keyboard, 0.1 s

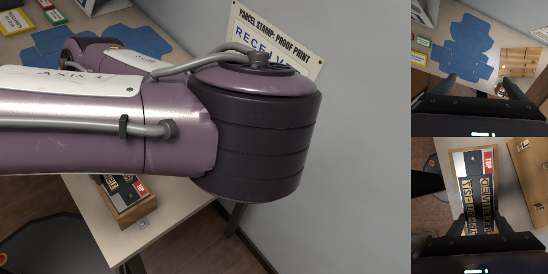R -155 549 316, 0 100 0, 80 0 61, 67. L -225 239 747, 0 100 0, 82 0 -57, 110. Base. Camera 635, 7 79 61, 100 -8 0

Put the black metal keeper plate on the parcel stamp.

R> z9
